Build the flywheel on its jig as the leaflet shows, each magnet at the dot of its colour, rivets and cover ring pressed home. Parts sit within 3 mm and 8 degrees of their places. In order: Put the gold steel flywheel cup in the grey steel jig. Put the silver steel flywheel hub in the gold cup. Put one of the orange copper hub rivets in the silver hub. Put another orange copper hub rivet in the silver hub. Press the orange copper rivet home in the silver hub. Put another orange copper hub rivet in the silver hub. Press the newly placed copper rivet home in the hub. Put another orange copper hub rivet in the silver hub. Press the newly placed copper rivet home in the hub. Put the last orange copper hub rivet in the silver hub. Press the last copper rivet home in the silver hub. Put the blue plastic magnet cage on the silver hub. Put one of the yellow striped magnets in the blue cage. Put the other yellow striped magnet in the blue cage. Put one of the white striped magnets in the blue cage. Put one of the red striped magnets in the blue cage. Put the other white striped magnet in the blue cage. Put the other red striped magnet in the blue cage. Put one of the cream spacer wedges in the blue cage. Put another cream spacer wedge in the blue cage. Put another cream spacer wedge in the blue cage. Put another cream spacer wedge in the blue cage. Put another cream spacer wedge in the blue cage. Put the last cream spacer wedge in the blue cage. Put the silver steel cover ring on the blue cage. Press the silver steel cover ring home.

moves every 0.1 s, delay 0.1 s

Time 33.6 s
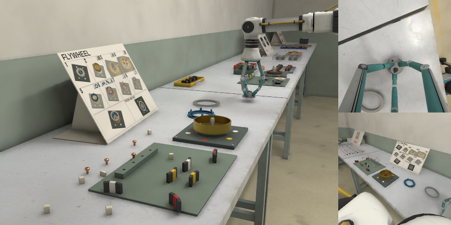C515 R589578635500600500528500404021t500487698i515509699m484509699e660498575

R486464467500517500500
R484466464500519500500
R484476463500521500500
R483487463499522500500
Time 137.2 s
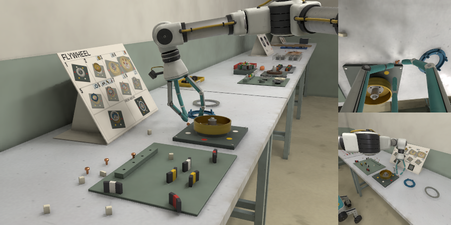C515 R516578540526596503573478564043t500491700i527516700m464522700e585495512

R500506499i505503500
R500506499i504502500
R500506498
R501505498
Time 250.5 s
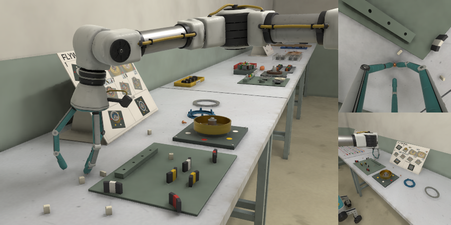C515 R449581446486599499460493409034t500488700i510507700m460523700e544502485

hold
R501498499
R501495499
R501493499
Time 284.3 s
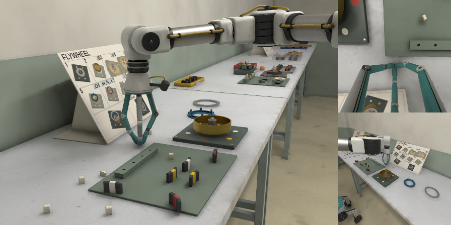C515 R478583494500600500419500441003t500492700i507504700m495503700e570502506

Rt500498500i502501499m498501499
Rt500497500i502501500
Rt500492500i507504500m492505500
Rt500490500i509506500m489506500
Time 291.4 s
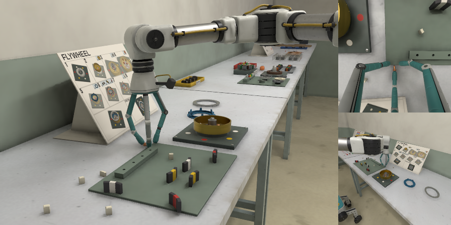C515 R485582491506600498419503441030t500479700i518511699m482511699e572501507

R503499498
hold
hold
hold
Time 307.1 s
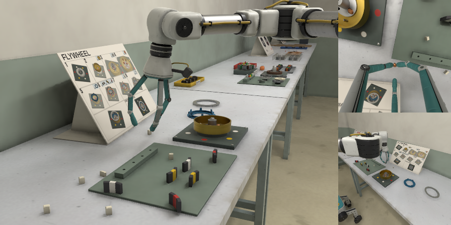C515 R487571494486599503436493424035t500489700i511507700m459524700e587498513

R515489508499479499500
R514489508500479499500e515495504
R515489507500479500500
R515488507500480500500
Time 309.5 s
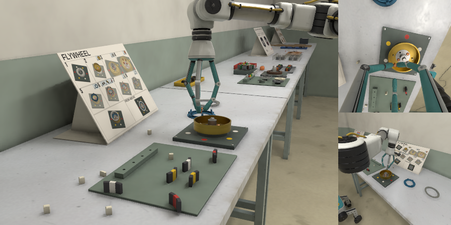C515 R525563516501599487575491435035t500489700i511507700m459524700e617497518

R514499506500485499500
hold
R503499500
R501498499
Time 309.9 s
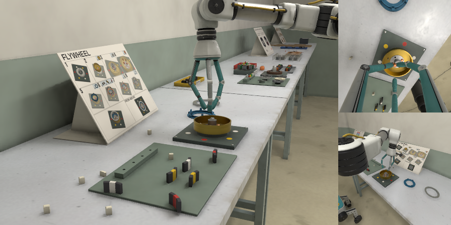C515 R531563519504599487586490450035t500489700i511507700m459524700e619498517

hold
hold
R502506500500493501500
R503514501500487501500
R504518501500488500500
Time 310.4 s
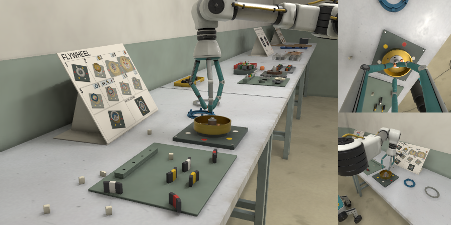C515 R531563519504599488587491452035t500489700i511507700m459524700e619498517

R502515500500493500500
R501512499
R500511498
hold
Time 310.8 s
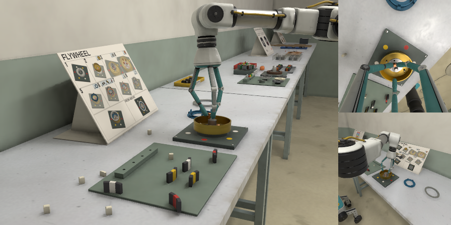C515 R532569520505599488592491461035t500489700i511507700m459524700e620499518

R500503499
hold
hold
hold
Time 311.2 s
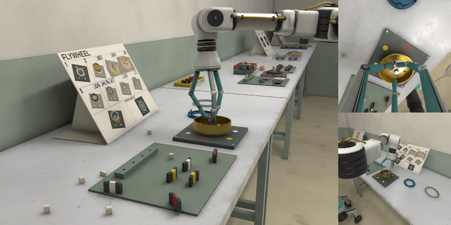C515 R532572520505599488592491462035t500489700i511507700m459524700e620500518

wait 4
R501500498
R501502497
R501504497
R500504498
hold
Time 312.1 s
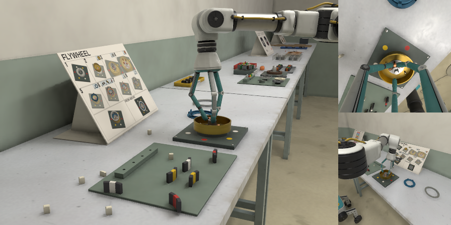C515 R532572519505599488592491462035t500489700i511507700m459524700e620500518

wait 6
R501499499
hold
R501500499
R500500498
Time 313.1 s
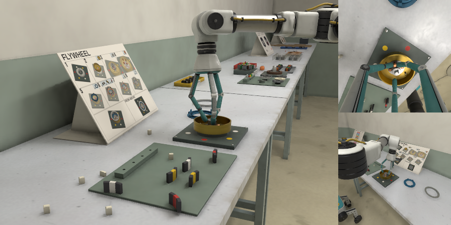C515 R532573519505599488592491462035t500489700i511507700m459524700e620501518

R500501498
hold
R501501499
R501501500
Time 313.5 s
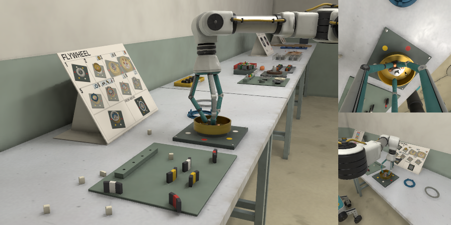C515 R532574519505599488592491462035t500489700i511507700m459524700e620501518

R501501500
R500501499
R500500499
hold
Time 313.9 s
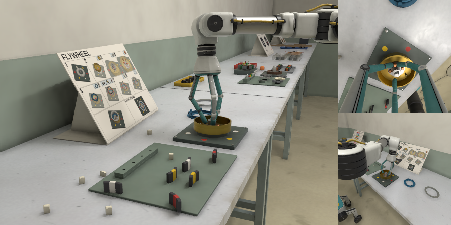C515 R532575520505599488592491462035t500489700i511507700m459524700e620501518

hold
hold
hold
Rt500499500i502501500
hold
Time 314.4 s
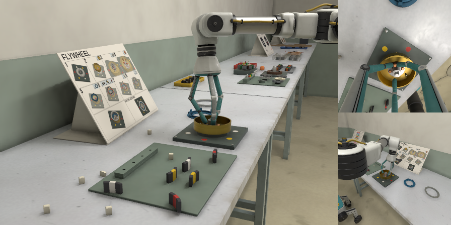C515 R532575520505599488592491462035t500489700i511507700m459524700e620501518

hold
Rt500499500i502500500
Rt500498500i501500500
hold
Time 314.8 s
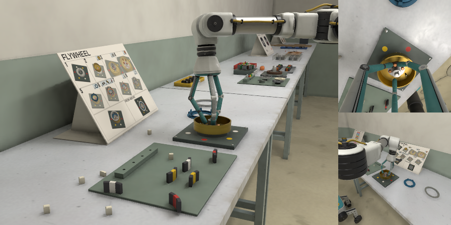C515 R532575520505599488592491462037t500488700i513508700m459524700e620501518

Rt500498500i499500499
hold
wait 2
R500497499503504499500
R500495499505507498500
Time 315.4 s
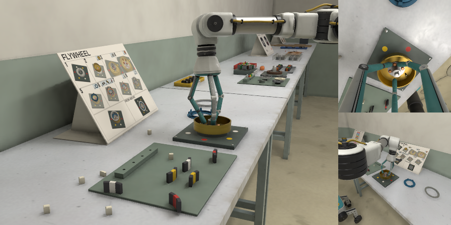C515 R532575520505599488592491462039t500485700i513507699m459524700e620501518

R500495499505507498500
hold
hold
hold
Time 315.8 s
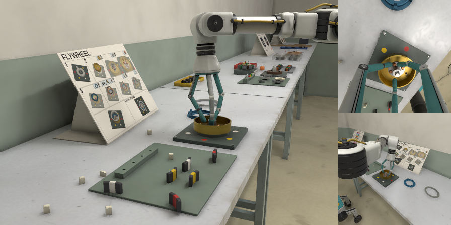C515 R531574520506600492589491455039t500485700i513507699m459524700e619501518

hold
Rt500503501i497498501
hold
Rt500504500i497498501
Rt500506499i495497500
hold
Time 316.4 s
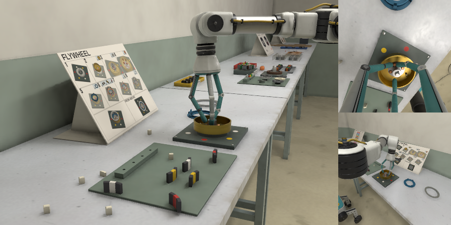C515 R531574520506600492589491455035t500488700i510506700m459524700e619501518

Ri497498499
Rt500501500
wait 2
R500500498
R500501498
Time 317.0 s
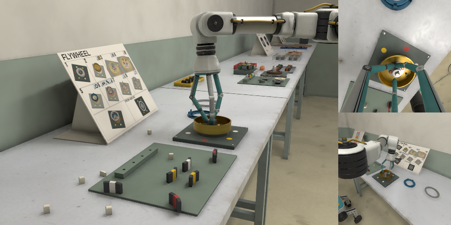C515 R531574520506600492589491455028t500493700i506503700m459524700e619501518

R500503499
R501504499
R501504499i499500500
R501505498
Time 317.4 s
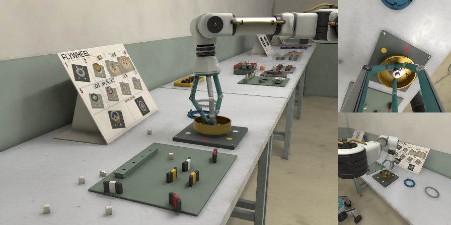C515 R531575520506600492589491455028t500493700i506504699m459524700e619501518

R501506498t500501500i499499501
R501508498i498498501
R501509498i499499501e499499500
R500511498t500501499
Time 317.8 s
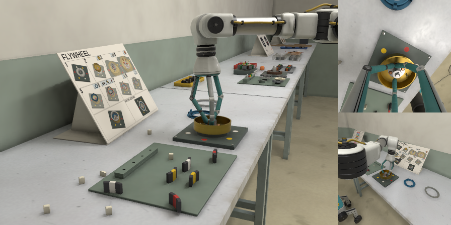C515 R532575520506600493589492455028t500494700i505504699m459524700e619501518

hold
hold
hold
hold
hold
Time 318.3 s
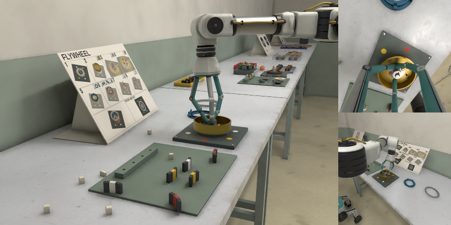C515 R531576521506600493589492455027t500494699i505505698m459524700e618500518

R501505497
R501501497
R501496497
R501491497t500499501
R501484497501500501500
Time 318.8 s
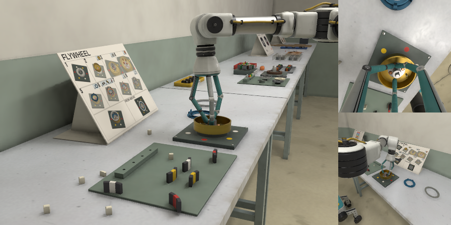C515 R531575520506600493589491455028t500494699i506504699m459524700e619500518

R501476497503500503500
R502471497504500504500t500501500
R502471497504500504500
R501480498
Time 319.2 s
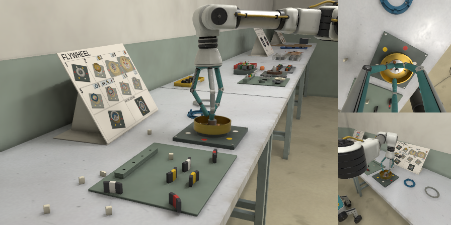C515 R531569520504600495589494455028t500493700i505503700m459524700e621499517

hold
R500496499
hold
hold
R500494509501507501500t500485500i513507500m522487500
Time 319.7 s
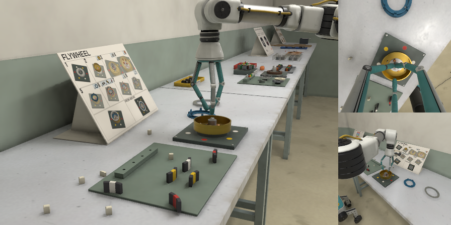C515 R531564520502600497589497455028t500493700i505503700m459524700e622498517

R500491520501514501500t500481500i518510500m517490500
R500487529502520501500t500477500i521512500m508495500
R500489532502522501500t500482499i518510499m492505499
R500494533502523501500t500483500i516509500m487508500
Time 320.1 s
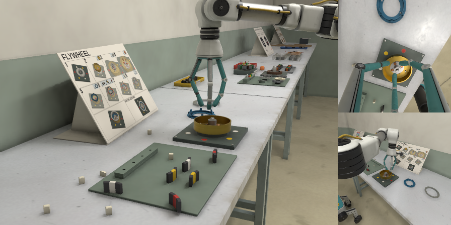C515 R531562526501600498583498444041t500473700i522513700m475514700e622498517

R500500535501523500500t500483500i515509500m485509500
R500505536501522500500t500483500i515509500m485509500
R500507536501522500500t500484500i515509500m485508500e491499500
R500507536501522500500
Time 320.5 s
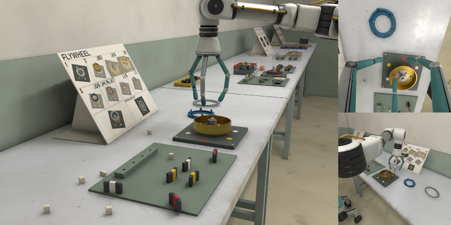C515 R531562538500600499565499424086t500450700i542525700m458525700e620498517

R501506536501522500500t500495500i505503500
R501507535501522500500
R500507535501522500500
R501506536502522500500
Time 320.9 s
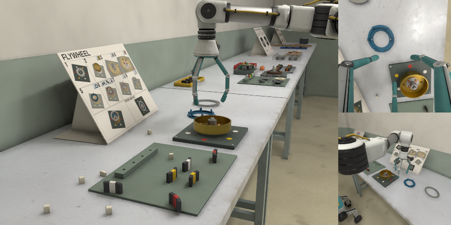C515 R531565550500600499543499410108t500440700i552530700m448530700e617498517

R501506536502522500500
R500507536502522500500
R500508534501521500500
R500510528501517500500
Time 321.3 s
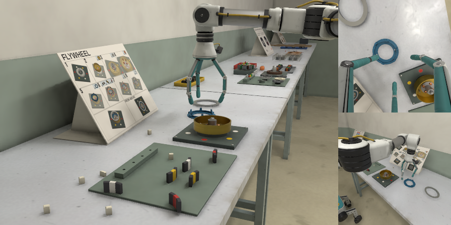C515 R531567563500600500519500402108t500440700i552530700m448530700e612499517

R501514521501512500500e482503499
R501518515501509500500
R501518512501507500500
R500512507
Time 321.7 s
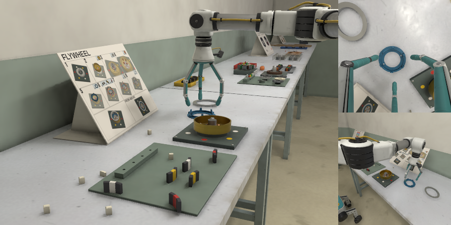C515 R531572572500600500502500400108t500440700i552530700m448530700e606500517

hold
hold
hold
hold
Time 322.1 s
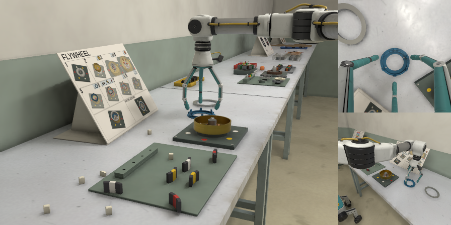C515 R530576574500600500498500400108t500440700i552530700m448530700e604501517

hold
R501498499
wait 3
R501505498500501500500
R502511498
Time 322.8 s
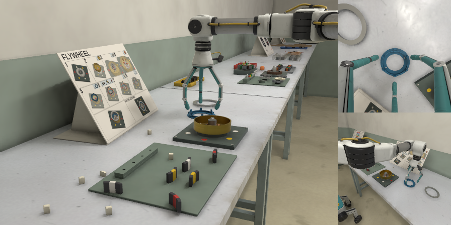C515 R530576574500600501498501400108t500440700i552530700m448530700e604501517

R502512498
R501508498
R501505498
R501504498
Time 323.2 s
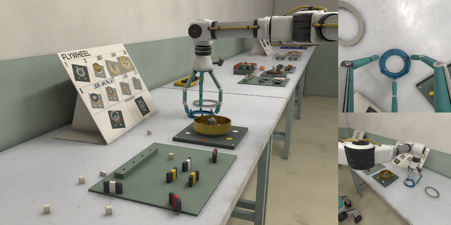C515 R531580574500600500497500400108t500440700i552530700m448530700e604502517

hold
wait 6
R500499498
hold
hold
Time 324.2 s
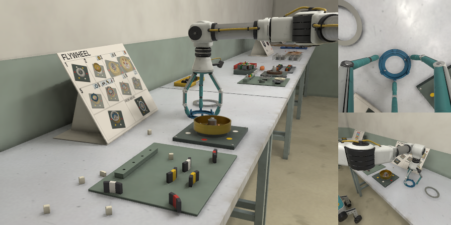C515 R531581574500600500497500400108t500440700i552530700m448530700e604503517

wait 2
Rt500505500i496497500m504498500
Rt500511500i491495500m509495500
Rt500512500i490494500m510495500
Rt500502500i498499500m502499500
